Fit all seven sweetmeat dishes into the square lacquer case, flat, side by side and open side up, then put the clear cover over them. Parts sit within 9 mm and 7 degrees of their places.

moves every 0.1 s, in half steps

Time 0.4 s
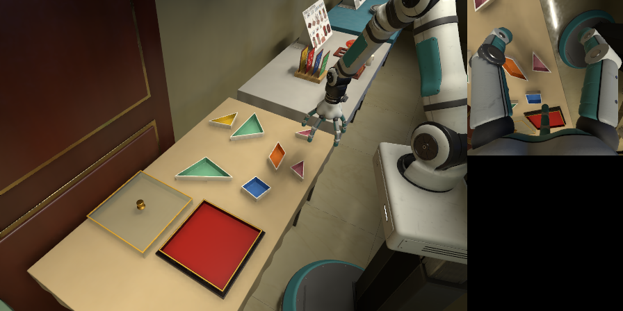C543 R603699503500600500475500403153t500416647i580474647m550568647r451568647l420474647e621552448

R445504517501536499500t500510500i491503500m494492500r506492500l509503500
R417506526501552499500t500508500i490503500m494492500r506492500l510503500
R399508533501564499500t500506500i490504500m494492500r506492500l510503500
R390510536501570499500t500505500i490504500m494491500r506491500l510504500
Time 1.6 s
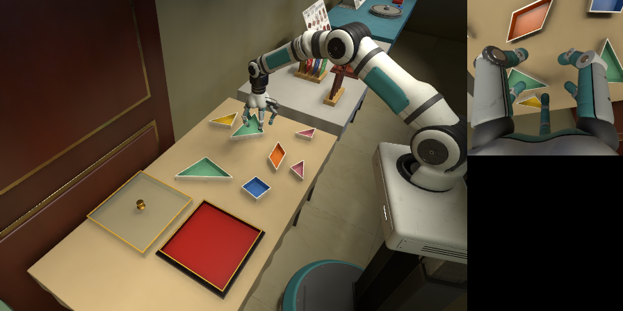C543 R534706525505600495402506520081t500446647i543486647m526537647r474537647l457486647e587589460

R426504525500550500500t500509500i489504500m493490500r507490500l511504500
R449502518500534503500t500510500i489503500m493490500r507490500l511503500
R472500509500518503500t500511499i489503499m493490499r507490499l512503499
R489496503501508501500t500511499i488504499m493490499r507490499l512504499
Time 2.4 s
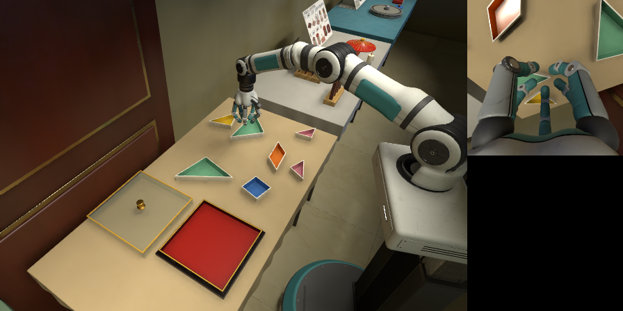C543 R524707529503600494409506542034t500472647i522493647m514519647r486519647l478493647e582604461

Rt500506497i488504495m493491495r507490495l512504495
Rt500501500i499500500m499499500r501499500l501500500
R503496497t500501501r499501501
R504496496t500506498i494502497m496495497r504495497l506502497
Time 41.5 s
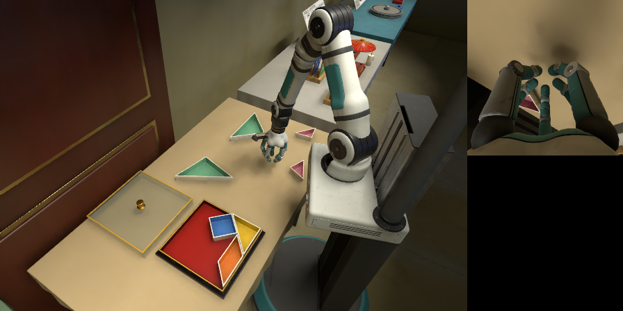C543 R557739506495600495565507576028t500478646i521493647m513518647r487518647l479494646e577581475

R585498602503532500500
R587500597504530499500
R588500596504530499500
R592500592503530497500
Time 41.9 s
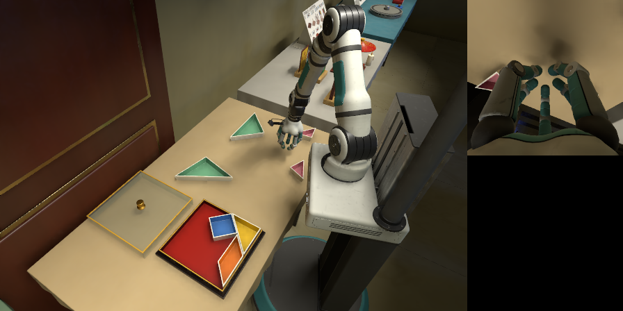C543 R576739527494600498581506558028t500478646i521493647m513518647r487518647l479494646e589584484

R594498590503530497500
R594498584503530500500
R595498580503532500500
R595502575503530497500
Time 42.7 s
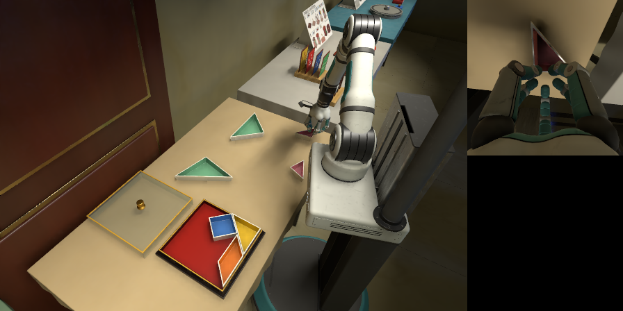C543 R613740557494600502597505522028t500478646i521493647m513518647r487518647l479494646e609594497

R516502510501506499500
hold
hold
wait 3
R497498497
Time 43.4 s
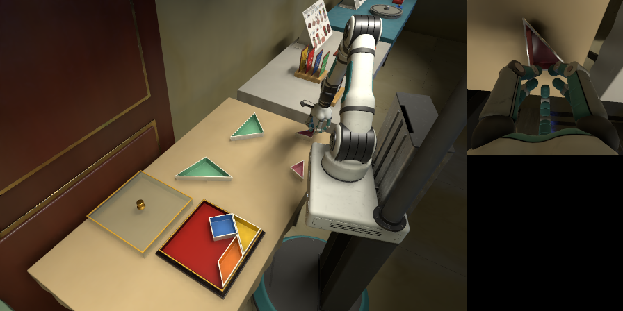C543 R614741558495600502598505520028t500478646i521493647m513518647r487518647l479494646e610595498

hold
hold
hold
R500508497
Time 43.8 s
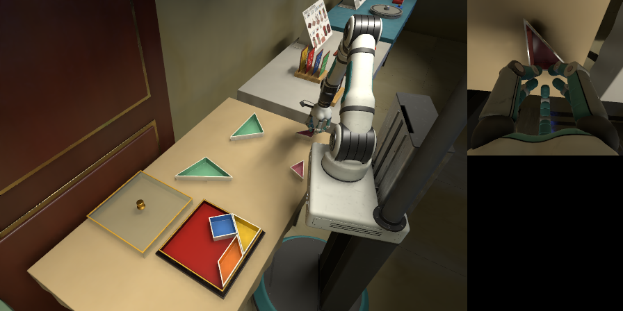C543 R614741558495600502598505520028t500478646i521493647m513518647r487518647l479494646e610595497

R500518497501498499500
R500522497
R497522497
R499520499
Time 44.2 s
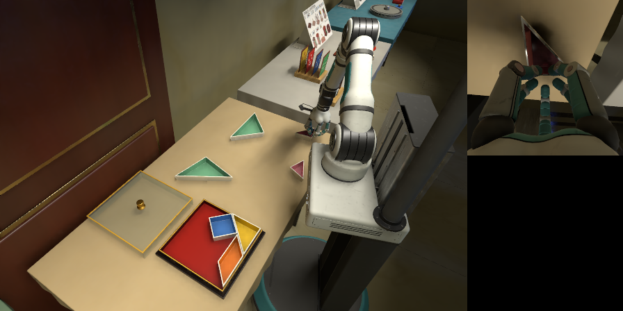C543 R614746557495600502598504521028t500478646i521493647m513518647r487518647l479494646e610598500

R499516499
R500512497
R500508497
hold
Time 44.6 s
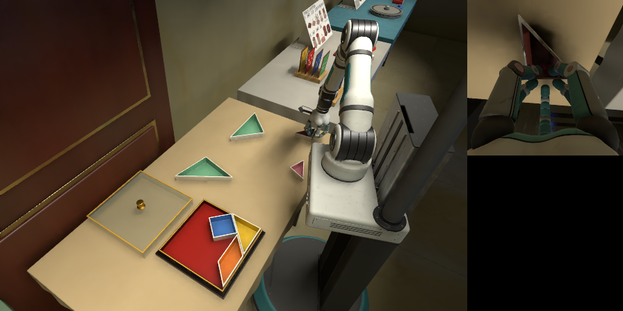C543 R614749557495600502598504521028t500478646i521493647m513518647r487518647l479494646e610600502

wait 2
Rt500503500i497501500m498497500r502497500l503501500
Rt500504500i495502500m497496500r503495500l504501500
Rt500504500m497496500l504501500
Rt500504500i495502500m497496500r503495500l504501500
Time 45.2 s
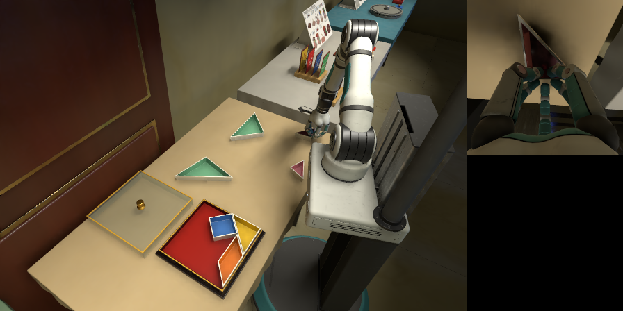C543 R614749557495600502598504521019t500482646i517495647m510514647r490514647l483494646e610600502

Rt500504500i495501500m497496500r504495500l504501500
Rt500505500i494502500m497496500r504495500l504501500
Rt500501500i499500499m497495499r504495499l505502500
Rt500499500m497495499r504495499l505501500
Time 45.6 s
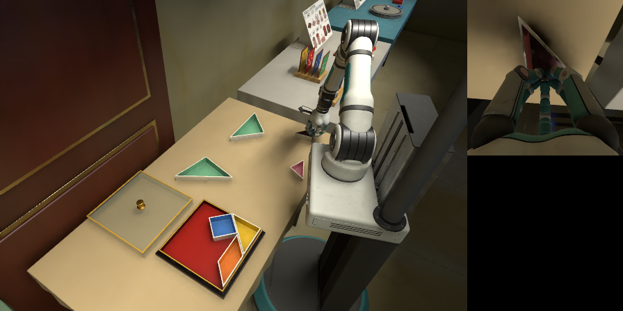C543 R614748557495600502598504521011t500485647i514495647m508511647r493509647l486496647e610600502

Rm497494499r504494501l506501499
Rm496494499r504494501l507502499
Rm495493501l507502500
Rm494493501l509503501
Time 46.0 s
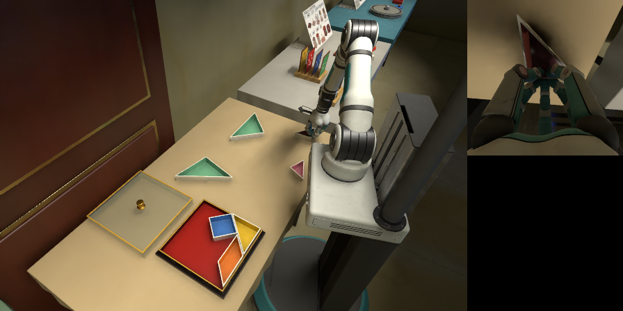C543 R614748557495600502598504521009t500483647i515494647m507509651r495507651l489496650e610600502

Rt500504498i496503498m494493496r505493496l509504497
Rt500509496i489505494m491489489r510487491l513505489
Rt500513493i484507490m488484484r514482486l519507483
Rt500513493i484507490m487484484r514481485l519507484
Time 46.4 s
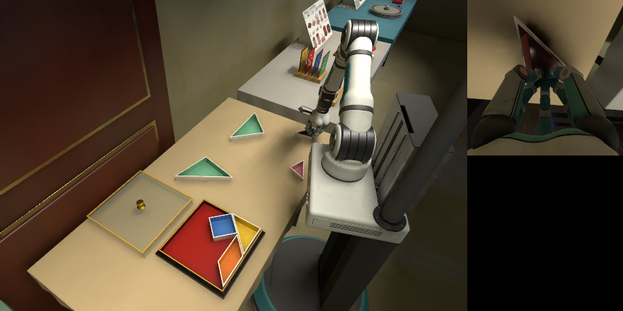C543 R614749557495600502598504521004t500486646i513494646m507507648r496505649l490496648e610600502

R499492499i485507491m487484486r514481488
R499482499
R496468496501498501500r513482487l519506487
R491454492501494501500
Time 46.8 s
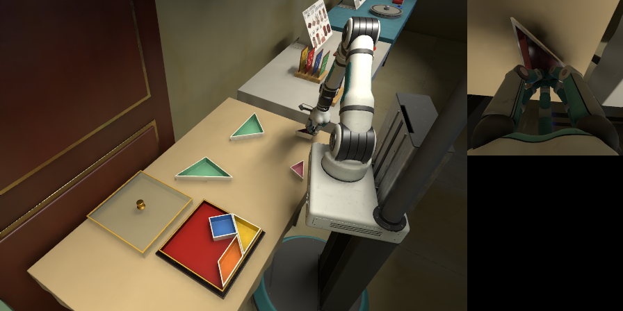C543 R613744557495600503597504523002t500486646i512494645m507507648r498502649l490497648e610597500

R473446482500482500500
R448448467500468500500
R427458452500454500500
R411474437499442501500i486509491
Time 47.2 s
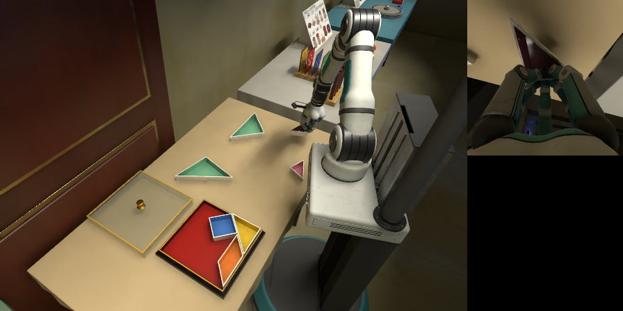C543 R600734549495600502587504549002t500486646i512493646m507507648r499502648l490497648e604588491

R401488427499434501500
R398494421500432500500
R398498419500432500500
R399498414499434501500
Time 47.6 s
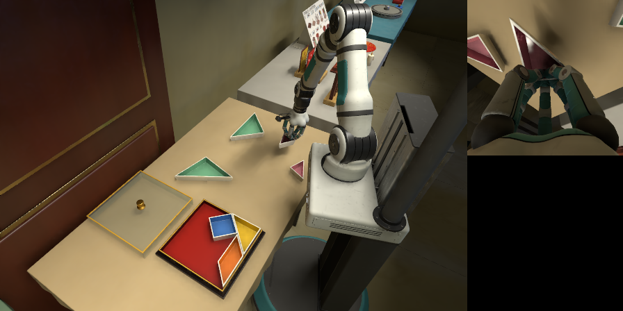C543 R578733531495600499551504586002t500486646i512493646m507507648r499502648l490497648e593583483

R403498410499434501500
R406498407499432501500i487510491
R406498404499432501500
R408500400499434501500
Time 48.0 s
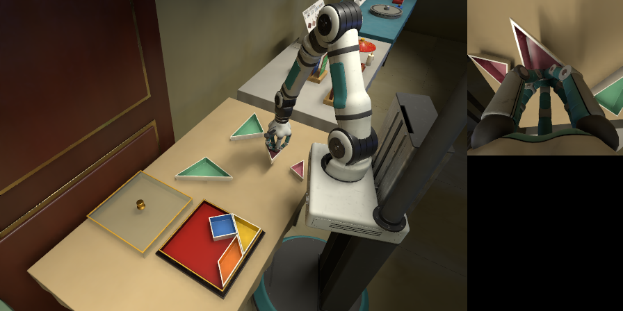C543 R557733510497600496501504600002t500486646i512493646m507507648r499502648l490497648e581579474

R409500399499434501500
R413498397499432501500
R416498394499432501500
R420498390499432501500
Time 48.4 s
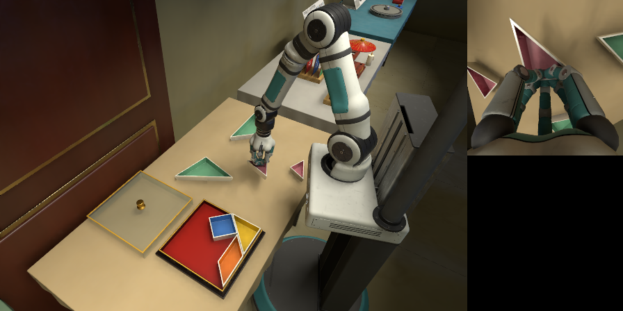C543 R538733487500600495451504587002t500486646i512493646m507507648r499502648l490497648e571578463

R421498388499432501500
R424498388496434501500i487511491
R428498387496434501500
R431498384499432501500
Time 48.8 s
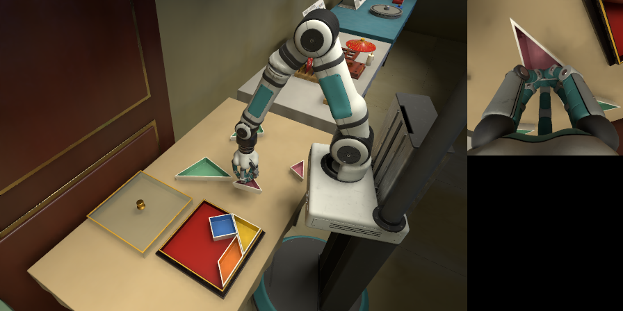C543 R521733461503600495414505551002t500486646i512493646m507507648r499502648l490497648e562578450

R435498382499432501500
R438498382497434500500
R443500384497434500500
R445500384497432503500
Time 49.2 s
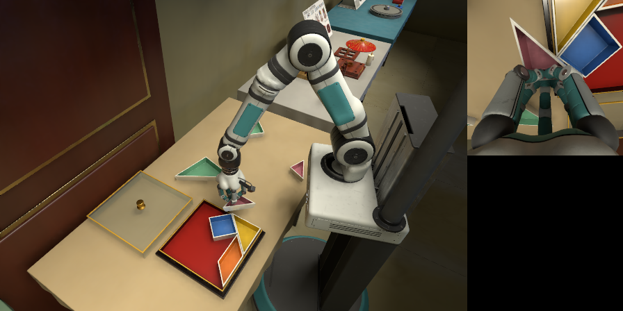C543 R508733435505600497400505501002t500486646i512494646m507507648r499502648l490497648e554581437

R451498381497432500500
R454496381497432500500
R457500383497434500500i487512491
R461500388497436500500
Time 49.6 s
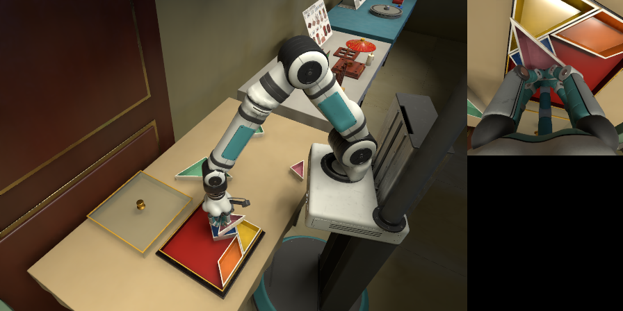C543 R498733409506600500413505451002t500486646i512494646m507507648r499502648l490497648e549585423

R470502402499442501500
R477504423499454501500
R486504448497470500500
R492502473497484500500
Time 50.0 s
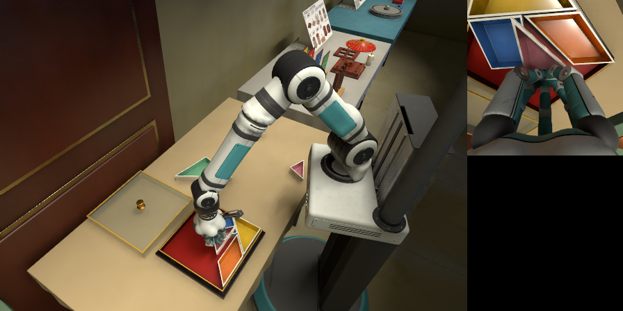C543 R493735393506600501432505427002t500486646i512494646m507507648r499502648l490497648e546589413

R498500490499492501500
hold
hold
hold
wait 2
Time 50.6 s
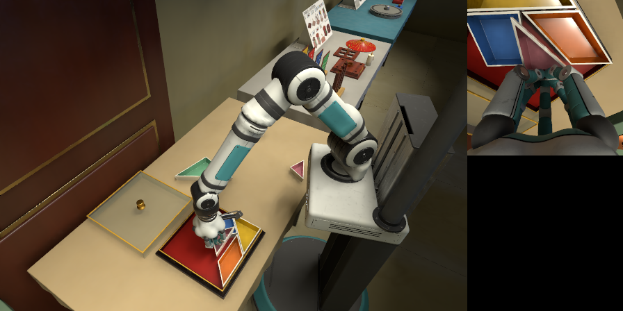C543 R493735392505600501434504425002t500486646i512494646m507507648r499502648l490497648e546589413

R504496504
hold
R503498503
hold
hold
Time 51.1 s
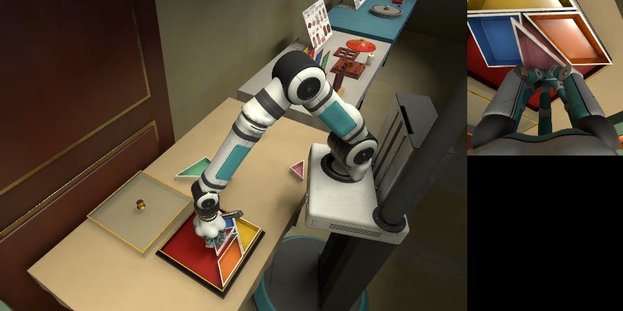C543 R493735393505600501433504425002t500486646i512494646m507507648r499502648l490497648e546589413

R501506501500506503500t500510495i487513491
R501514501502512507500
R503520503
R503524503500502503500
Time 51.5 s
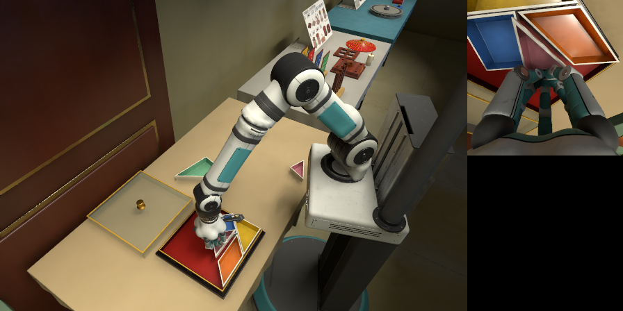C543 R493738393502600501429503429002t500486646i512494646m507507648r499502648l490497648e545590412

R501526501
R503524503
R504520504
R509516505
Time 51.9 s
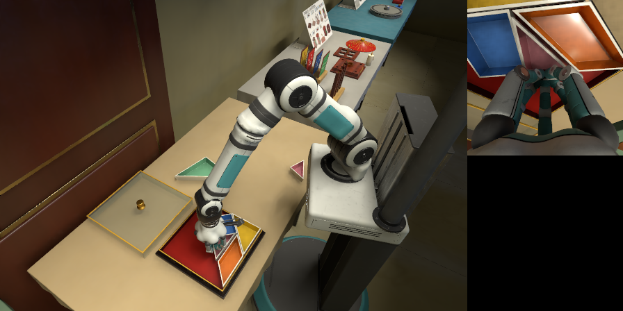C543 R493744393502600501429502429002t500486646i512494646m507507648r499502648l490497648e542594411

R509512505
R506508506
hold
hold
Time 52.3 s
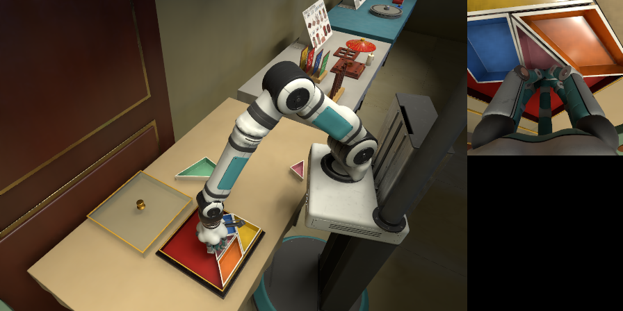C543 R494746394502600501429502429002t500486646i512494646m507507648r499502648l490497648e541595411

hold
R503500500t500505498i493506496m493491494r506492495l510503494
Rt500500499i499500500m500499500r500500501l501500500
Rt500499500i501500500m500501500l499500500
Rr500500501
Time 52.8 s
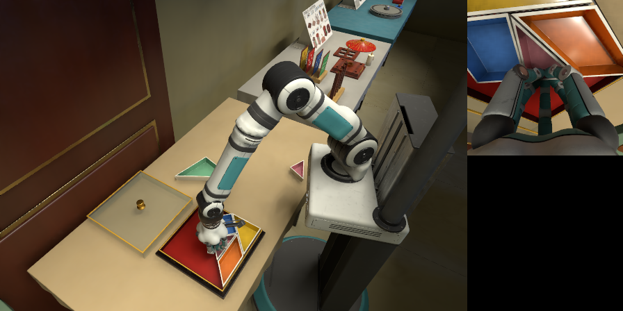C543 R494746394502600501429502429006t500484646i513493646m509510649r498503649l487496649e541595411

Rt500499500i501501500m500500499
R501498501i502501500r499501499l501500499
R501490501t500495500i505500500m502502499r497505498l497499499
R501482501t500494500i508500500m503505498r495508498l495498498
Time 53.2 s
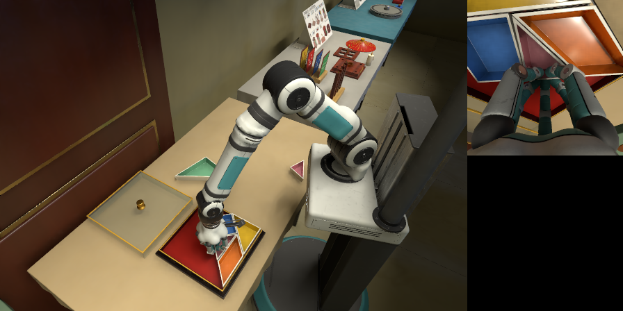C543 R494745394502600501429502429011t500481647i517493646m510511649r497505647l485496648e541594411

R503474503i507500500r493510499l496498498
R503470508500502500500t500499500i503500500m501503499r493509500l498499499
R503474525500506500500t500502500i499501500
R505480549500508500500t500503500i497501500
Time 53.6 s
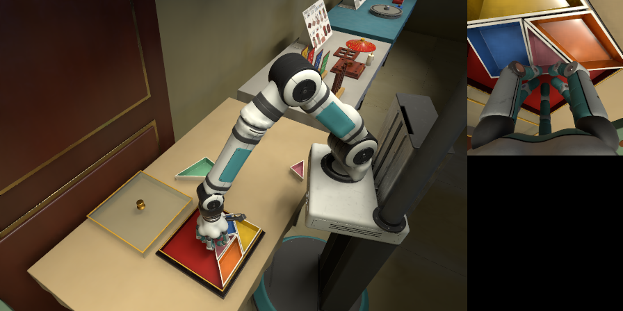C543 R495740398502600501427502431022t500479647i520493646m511515647r490514647l482494647e544591413

R513488582500514500500i497501500
R521496609500522500500
R529498625499526499500t500501500
R536498629499526499500
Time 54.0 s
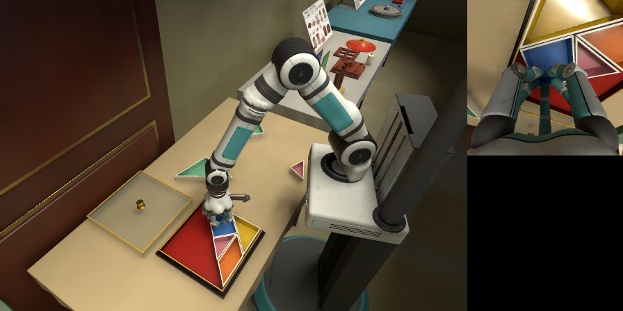C543 R499739422503600500417502444021t500481647i518494646m511515647r489515647l482494647e546587425

R546498628501526499500
R553498623503526500500
R562500618501526499500
R567500615501526499500
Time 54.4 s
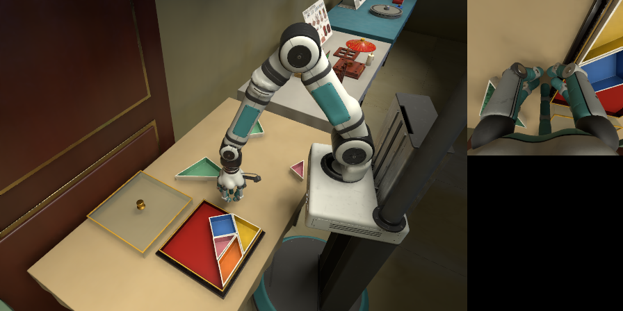C543 R512739449503600499407503462021t500482646i518494646m511515647r489515647l482494647e550584441

R571498610501526499500
R577498605501526499500
R584498597501528499500
R587500592501528499500
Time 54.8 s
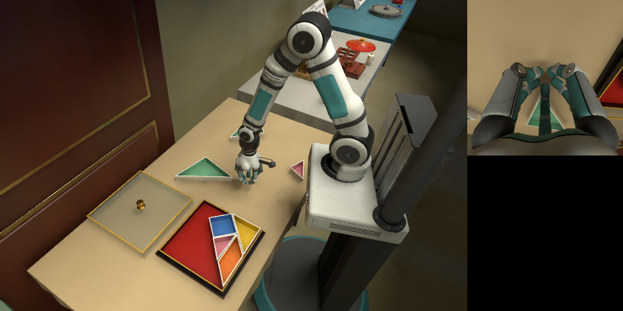C543 R529739472503600498402503483021t500482646i518494646m511515647r489515647l482494647e558581454

R589500586501526499500
R593498579501526499500
R596498570501526499500
R596498565501526499500
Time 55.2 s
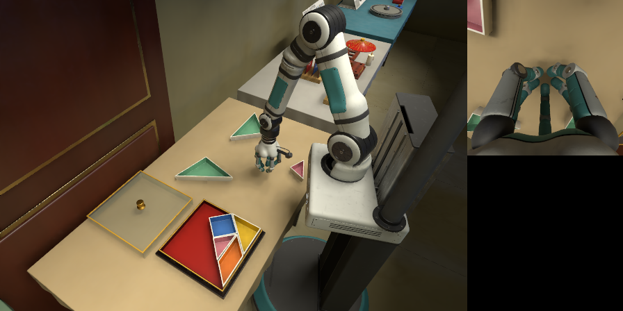C543 R549739488503600497400503503021t500482646i518494646m511515647r489515647l482494647e568580466

R597500558501526499500
R599500550501526499500
R597500543501526499500
R590502536501526499500
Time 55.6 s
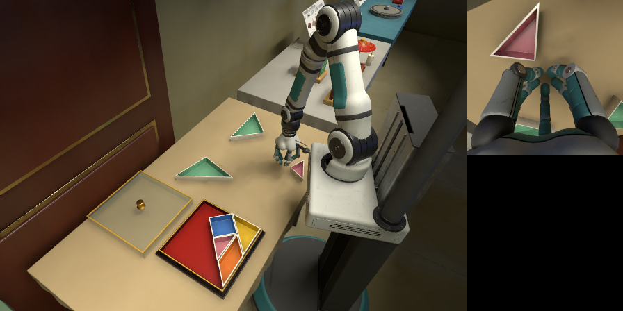C543 R571739499502600496403503523021t500482646i518494646m511515647r489515647l482494647e581579474

R574504527500520497500
R557504516500514497500
R534504511501510499500
R516502504
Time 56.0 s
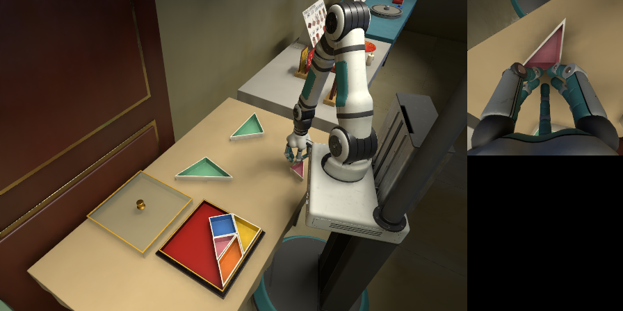C543 R582740502502600496406504533021t500482646i518494646m511515647r489515647l482494647e588580478

R504500501
hold
R500500500
hold
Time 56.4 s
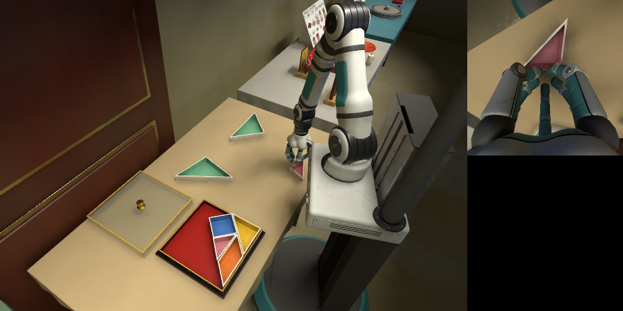C543 R582740502503600496406504533021t500482646i518494646m511515647r489515647l482494647e588580478

hold
hold
R499500499
hold
R500500497
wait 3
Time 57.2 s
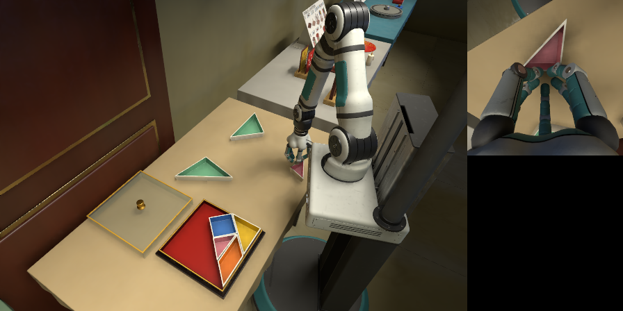C543 R582741502503600496406504533021t500482646i518494646m511515647r489515647l482494647e588580478

R500508500t500496500i503499500m502503500r498503500l497499500
R499516499
R499520499497502500500t500497500
R500522500
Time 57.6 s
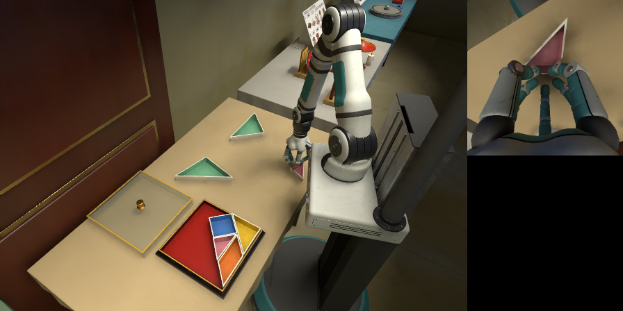C543 R581744502503600495406504533028t500478647i521493646m513517647r487518647l480493647e587582481

R501522499500500500500
R501518499
R500512500
R500508500
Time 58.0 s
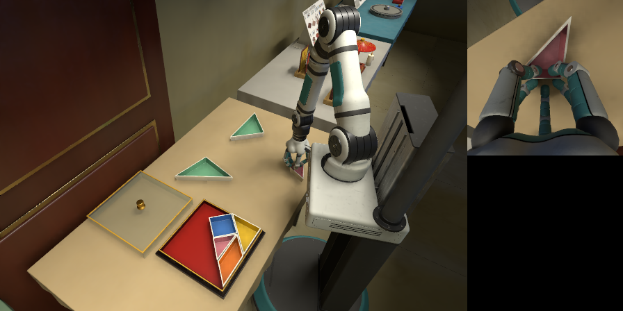C543 R581748502503600495406504533028t500478647i521493646m513518647r487518647l479493647e586586486

hold
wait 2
Rt500503500i497501500m497497500r502497500l504501500
Rt500505500i496502500m496495500r503496500l505502500
Rt500505500r503495500l505502500
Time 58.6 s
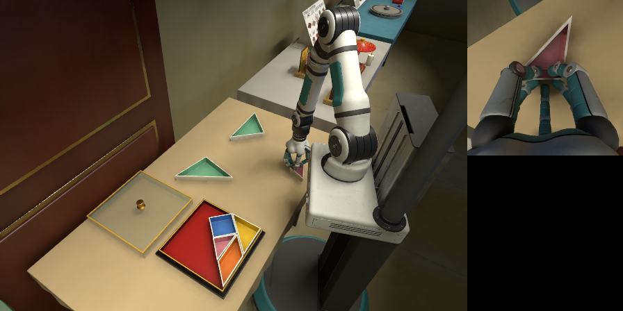C543 R581748502503600495406504533023t500480647i519494646m511516647r488516647l482494647e586586486

Rt500505500i496502500m496495499r504495499l506502499
Rt500505500i495501500m496495499r504495499l506502499
Rt500505500m496495499r503496500l505501500
Rt500500499i495501500m497495500r503496500l505501500
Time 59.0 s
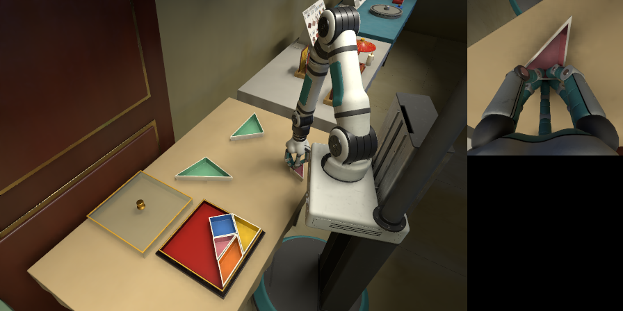C543 R581748502503600495406504533012t500485647i515495647m507511647r492511647l487497647e586586486

Ri500500499m497495500r503496500l506501500
Rt500499499i500500499m496494499r504495499l507501499
Rm495493501r505494501l509502501
Ri498502499m495493500r505493501
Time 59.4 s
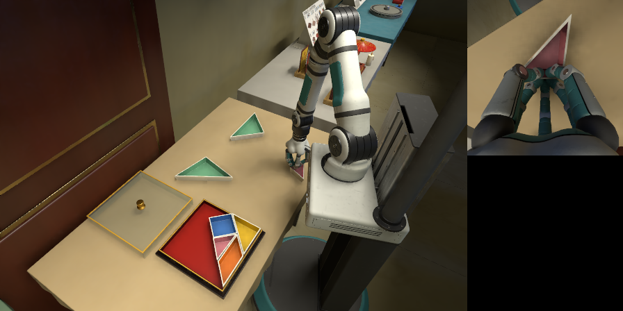C543 R581748502503600495406504533010t500483647i515494647m506509650r493509649l490497650e586586486

Rt500506497i492504496m494491492r506492493l510503492
Rt500510495i486506492m490486486r510486486l516506486
Rt500513493i483508489m487484483r512484483l519507482
R501494499i485508490m488485486r511485486l518507486
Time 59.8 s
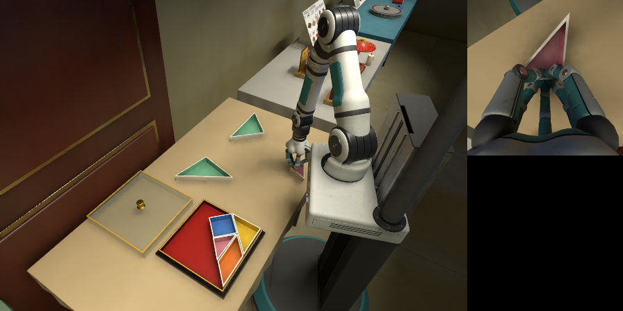C543 R581748502503600495406504533005t500485646i512494646m505506648r495507647l492497648e586586486

R501482499i485508491l519506487
R497468497
R491454495500496500500
R474448486500490500500
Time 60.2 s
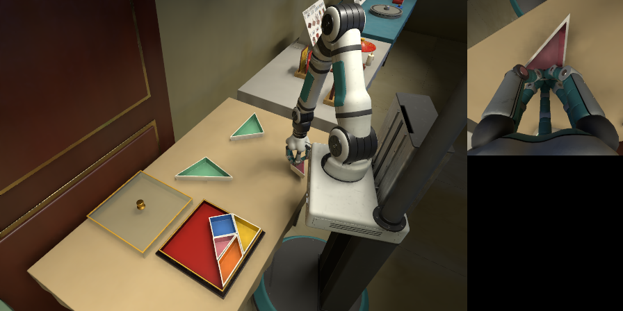C543 R581742502503600495405504532005t500486646i512494646m505506647r494508647l492497647e587581479

R450448477500484500500
R424458466500476500500
R406476457500468500500
R394490448500464500500
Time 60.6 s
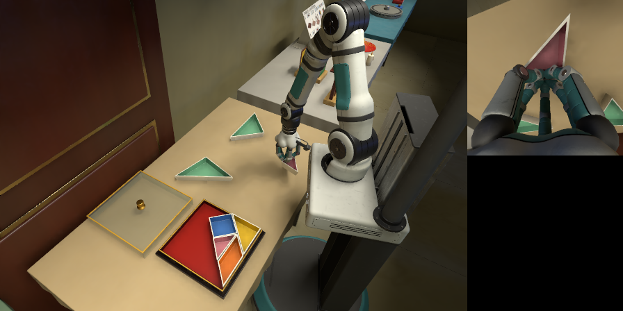C543 R565733495504600497401504515005t500486646i512494646m505506647r494508647l492497647e581576466

R390496444499464501500
R390498438499464501500
R390500436499464501500
R390500430499464501500t500511494i487509491
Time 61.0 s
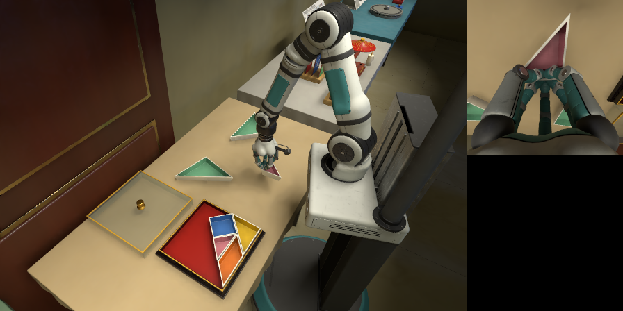C543 R541733481505600498401505487005t500486646i512494646m505506647r494508647l492497647e569577458

R391500426499462501500
R392500421499462501500
R395500419497464503500
R398500413497464503500
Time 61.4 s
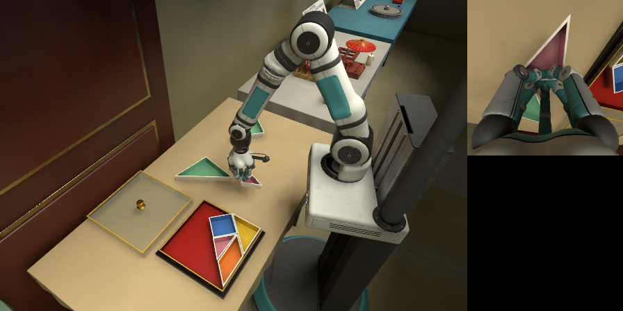C543 R516733464505600500409505460005t500486646i512494646m505506647r494508647l492497647e558580449

R401500410499464501500
R403500407499464501500
R409502407499466501500
R421504415499470501500
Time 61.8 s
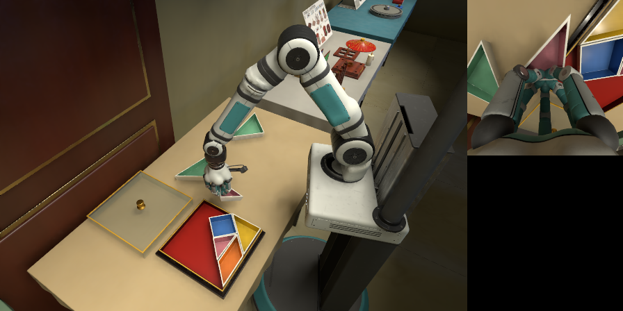C543 R497733446505600501421505439005t500486645i512494646m505507647r494508647l492497647e547585438

R438504432497474500500
R459504453497482500500
R480502475499490501500
R494502492
